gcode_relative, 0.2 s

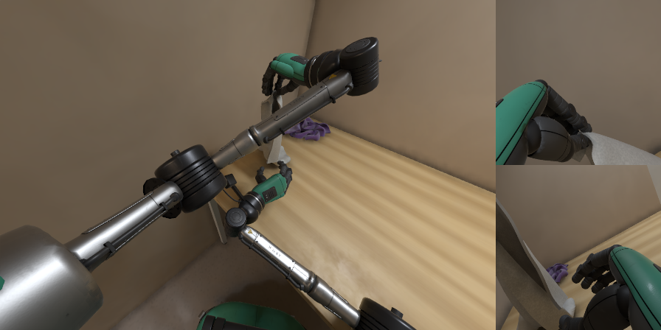R 521 0 113, 95 8 -29, 17 -94 30, 44, tips 15 17 125, 21 76 126, 4 76 125, -13 77 121, -27 79 109. L 612 9 323, 42 41 -81, -58 -56 -59, 0, tips 12 -39 125, 22 -50 125, 4 -51 127, -13 -47 122, -28 -49 109. Base. Head 9 38. Camera 139 13 499, 70 12 -70, 15 -99 -2

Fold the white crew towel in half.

T1 G91 G1 X7.6 Y6.0 Z5.1 A1.6 B-1.0 C-2.9 S44.1
